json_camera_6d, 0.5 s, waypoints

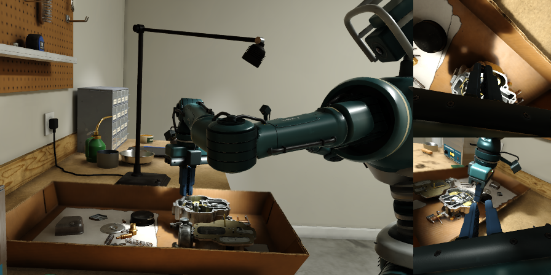R 78 27 1047, -72 27 -64, -66 -55 51, 12. L -53 138 943, -6 99 16, 89 -2 46, 6. Camera 368, 6 -99 -16
{"right": {"position": [0.078, 0.027, 1.047], "rotation": [0.209, -0.790, -0.576, -0.659, -0.550, 0.514], "gripper": 0.012}, "left": {"position": [-0.053, 0.138, 0.943], "rotation": [-0.454, -0.167, 0.875, 0.889, -0.016, 0.458], "gripper": 0.006}}

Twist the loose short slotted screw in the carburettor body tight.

{"right": {"position": [0.078, 0.027, 1.047], "rotation": [0.209, -0.790, -0.576, -0.659, -0.549, 0.514], "gripper": 0.012}, "left": {"position": [-0.053, 0.138, 0.943], "rotation": [-0.769, -0.146, 0.623, 0.637, -0.080, 0.767], "gripper": 0.012}}
